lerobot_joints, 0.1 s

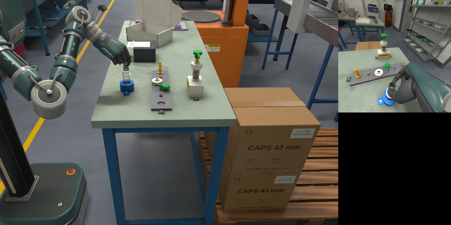R joints 50 27 -54 129 18 -111 108, 501 -15 128, 28 37 -88, 79 -61 0, 8, tips 15 31 124, 15 63 125, 6 45 63, -10 42 56, -22 41 51. Torso joints 676. Base. Camera 619 -1002 554, 5 83 -56, 100 -5 2
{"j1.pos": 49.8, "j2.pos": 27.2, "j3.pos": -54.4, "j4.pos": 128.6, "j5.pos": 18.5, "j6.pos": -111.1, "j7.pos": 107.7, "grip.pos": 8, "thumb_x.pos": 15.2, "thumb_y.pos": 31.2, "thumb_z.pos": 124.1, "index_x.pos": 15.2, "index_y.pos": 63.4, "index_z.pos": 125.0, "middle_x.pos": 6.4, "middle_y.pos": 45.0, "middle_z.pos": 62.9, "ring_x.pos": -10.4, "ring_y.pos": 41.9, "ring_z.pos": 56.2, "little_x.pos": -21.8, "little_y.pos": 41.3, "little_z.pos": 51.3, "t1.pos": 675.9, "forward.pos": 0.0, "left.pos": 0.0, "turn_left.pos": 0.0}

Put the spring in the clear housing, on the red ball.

{"j1.pos": 49.5, "j2.pos": 27.2, "j3.pos": -54.7, "j4.pos": 128.8, "j5.pos": 18.1, "j6.pos": -111.1, "j7.pos": 107.9, "grip.pos": 0, "thumb_x.pos": 15.3, "thumb_y.pos": 39.2, "thumb_z.pos": 122.1, "index_x.pos": 16.3, "index_y.pos": 55.3, "index_z.pos": 122.8, "middle_x.pos": 6.3, "middle_y.pos": 45.1, "middle_z.pos": 62.9, "ring_x.pos": -10.7, "ring_y.pos": 42.1, "ring_z.pos": 55.8, "little_x.pos": -21.1, "little_y.pos": 40.5, "little_z.pos": 51.4, "t1.pos": 675.8, "forward.pos": 0.1, "left.pos": -0.2, "turn_left.pos": 0.0}
